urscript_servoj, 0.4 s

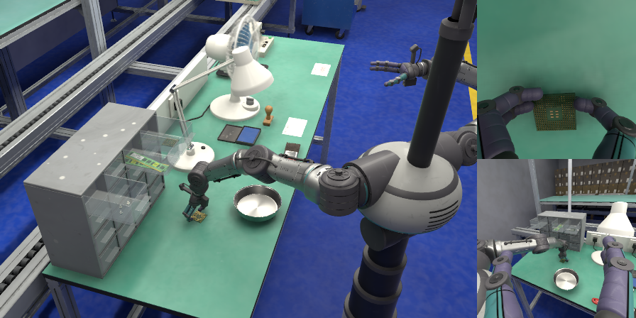R joints 147 80 76 137 -32 -26 71, 229 -86 466, 33 94 -7, 94 -33 3, 83, tips 0 -50 96, 8 49 97, -8 49 97. L joints 81 10 -44 37 -123 47 -107, 428 375 1, 13 11 -99, 41 -91 -5, 30, tips 0 20 83, 8 -17 83, -8 -25 85. Torso joints 331. Camera -590 749 1022, 71 -37 -60, -46 -89 0
servoj([2.5621, 1.4014, 1.3248, 2.3829, -0.5663, -0.4568, 1.2326]) # right
rq_move(0) # right
set_thumb([0.000, -0.050, 0.096]) # right
set_index([0.008, 0.049, 0.097]) # right
set_middle([-0.008, 0.049, 0.097]) # right
servoj([1.4129, 0.1793, -0.7631, 0.6483, -2.1527, 0.8268, -1.8645]) # left
rq_move(164) # left
set_thumb([0.000, 0.020, 0.083]) # left
set_index([0.008, -0.017, 0.083]) # left
set_middle([-0.008, -0.025, 0.085]) # left
set_torso([0.331])

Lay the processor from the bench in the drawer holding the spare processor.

servoj([2.5624, 1.4024, 1.3249, 2.3832, -0.5664, -0.4575, 1.2327]) # right
servoj([1.5189, 0.1240, -0.7158, 0.8691, -2.1049, 0.7006, -2.0100]) # left
rq_move(205) # left
set_thumb([0.000, 0.018, 0.082]) # left
set_index([0.008, -0.020, 0.084]) # left
set_middle([-0.008, -0.018, 0.083]) # left
